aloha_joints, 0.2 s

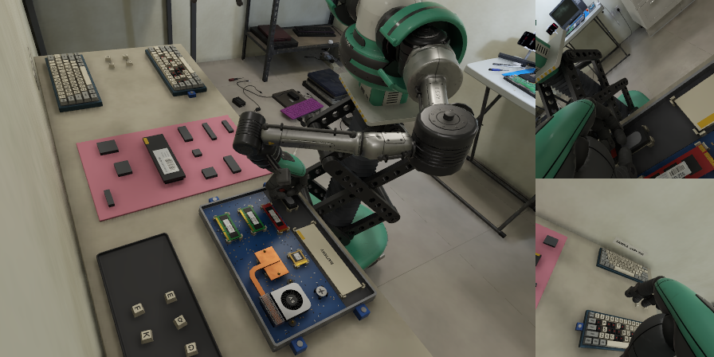R joints 108 41 -69 113 -109 99 -113, 489 -87 290, 0 0 -100, 100 0 0, 96, tips 15 -12 123, 21 106 124, 4 106 125, -13 107 122, -28 104 102. L joints 82 76 -85 99 109 -107 -136, 354 377 25, 0 0 -100, 94 34 0, 0, tips 18 -37 105, 19 -56 106, 6 -44 74, -10 -40 66, -21 -39 60. Torso joints 216. Base. Camera 568 937 620, -21 -71 -67, -98 16 14
[1.423, 1.326, -1.477, 1.720, 1.911, -1.860, -2.373, 0.00, 0.018, -0.037, 0.105, 0.019, -0.056, 0.106, 0.006, -0.044, 0.074, -0.010, -0.040, 0.066, -0.021, -0.039, 0.060, 1.884, 0.710, -1.211, 1.979, -1.901, 1.734, -1.966, 1.00, 0.015, -0.012, 0.123, 0.021, 0.106, 0.124, 0.004, 0.106, 0.125, -0.013, 0.107, 0.122, -0.028, 0.104, 0.102, 0.216, 0.000, 0.000, 0.000]

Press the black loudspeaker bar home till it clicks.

[1.399, 1.317, -1.490, 1.704, 1.896, -1.831, -2.393, 0.02, 0.017, -0.036, 0.107, 0.017, -0.061, 0.110, 0.006, -0.044, 0.075, -0.011, -0.040, 0.066, -0.021, -0.039, 0.060, 1.886, 0.702, -1.213, 1.970, -1.903, 1.735, -1.968, 1.00, 0.015, -0.012, 0.123, 0.021, 0.106, 0.124, 0.004, 0.106, 0.125, -0.013, 0.107, 0.122, -0.028, 0.104, 0.102, 0.215, 0.000, 0.000, 0.000]
